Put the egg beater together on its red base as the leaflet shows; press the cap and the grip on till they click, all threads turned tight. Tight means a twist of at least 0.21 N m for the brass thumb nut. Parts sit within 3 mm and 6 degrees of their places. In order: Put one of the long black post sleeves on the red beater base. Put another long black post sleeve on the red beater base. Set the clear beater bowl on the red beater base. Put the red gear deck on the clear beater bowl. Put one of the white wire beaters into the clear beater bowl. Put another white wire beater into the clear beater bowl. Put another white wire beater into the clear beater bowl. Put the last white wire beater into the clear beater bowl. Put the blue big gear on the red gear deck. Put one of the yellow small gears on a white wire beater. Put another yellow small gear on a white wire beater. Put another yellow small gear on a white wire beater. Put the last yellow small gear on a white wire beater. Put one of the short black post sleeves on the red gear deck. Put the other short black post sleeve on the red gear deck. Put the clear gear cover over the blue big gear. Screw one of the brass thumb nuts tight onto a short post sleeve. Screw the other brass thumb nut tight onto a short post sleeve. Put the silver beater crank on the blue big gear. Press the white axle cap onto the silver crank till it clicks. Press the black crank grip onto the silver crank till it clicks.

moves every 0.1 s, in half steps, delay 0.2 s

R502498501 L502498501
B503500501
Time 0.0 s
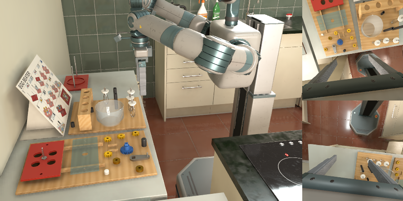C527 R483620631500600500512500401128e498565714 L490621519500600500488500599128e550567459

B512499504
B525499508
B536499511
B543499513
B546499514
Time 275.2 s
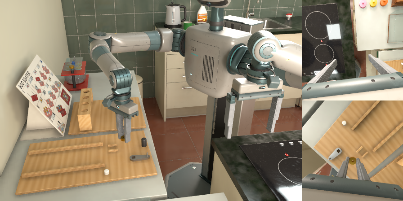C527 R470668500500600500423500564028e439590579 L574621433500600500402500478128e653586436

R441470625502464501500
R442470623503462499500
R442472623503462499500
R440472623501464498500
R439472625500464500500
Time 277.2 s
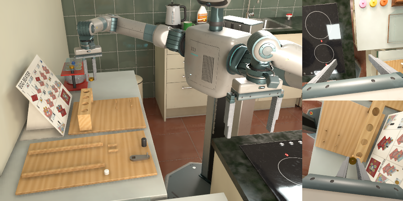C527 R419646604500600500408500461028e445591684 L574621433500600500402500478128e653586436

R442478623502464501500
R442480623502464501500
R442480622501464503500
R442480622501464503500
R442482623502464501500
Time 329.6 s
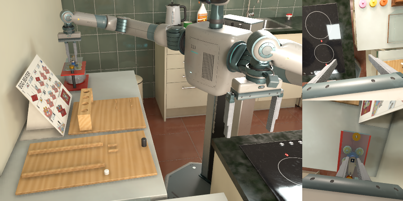C527 R379648672499600500401499483030e458599702 L574621433500600500402500478128e654584436

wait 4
R503498499
hold
hold
R504500500500500500514
hold
hold
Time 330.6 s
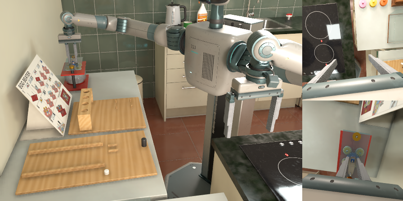C527 R379648672499600500401499483030e458599702 L574621433500600500402500478128e654584436

R502498501
R503486499
R504466495
R512452473
R525450437
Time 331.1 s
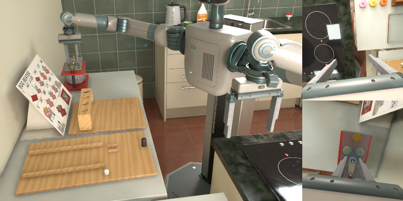C527 R379647672500600500401500483044e457598702 L574621433500600500402500478128e654584436

R538458403500500500488
R546472382e480492478 Le500500500
R549484373
R552494372
R552500372
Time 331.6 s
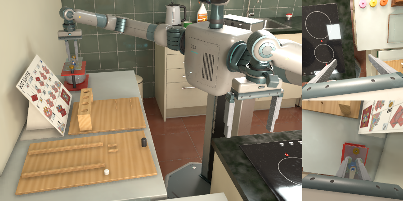C527 R386639653499600501401499483032e454597698 L574621433500600500402500478128e654584436

R552506372
R552508372
R552510370
R550510371
R550512371e458500433
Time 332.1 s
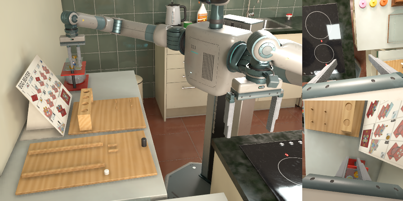C527 R398641622499600501401499483032e447598689 L574621433500600500402500478128e654584436

R550512371
R552514372
R552514372
R551516374
R549516373
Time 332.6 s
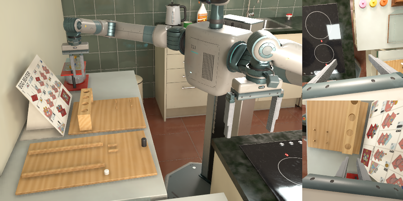C527 R407644597499600501401500483032e438598673 L574621433500600500402500478128e654584436

R549518373e463506399
R549520373e467506394
R549520373e471504389
R550520376
R551520374
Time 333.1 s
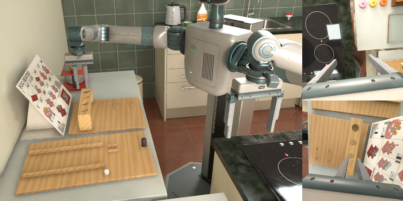C527 R418648567500600501401500483032e430600651 L574621433500600500402500478128e654584436

R550520376
R548522375
R548522375
R548524375
R548524375
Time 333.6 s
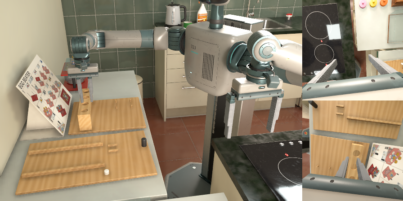C527 R429653539500600501401500483032e427602625 L574621433500600500402500478128e654584436

R548524375
R548524375
R548526377
R548526377
R548526377
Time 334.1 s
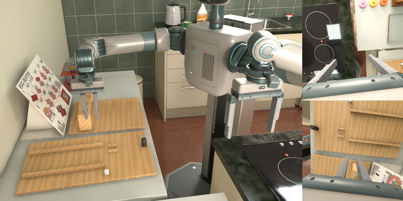C527 R439659512500600501401500483032e431604598 L574621433500600500402500478128e654584436

R549528378
R548530377
R547530379
R548530377
R547532379
